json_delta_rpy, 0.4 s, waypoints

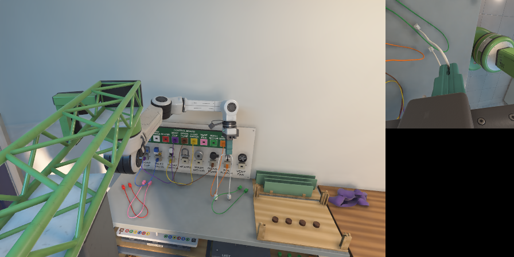R 632 -434 333, -30 1 -95, -95 -7 30, 3. Base. Camera -387 -212 930, 91 -4 -42, -4 -100 0

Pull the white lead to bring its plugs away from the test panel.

{"arm": {"position": {"x": 1.9, "y": -2.0, "z": 62.9}, "rotation": {"roll": 2.5, "pitch": 2.7, "yaw": 2.3}, "grip": 0.00}, "base": {"forward": -0.2, "left": 0.0, "turn_left": 0.0}}
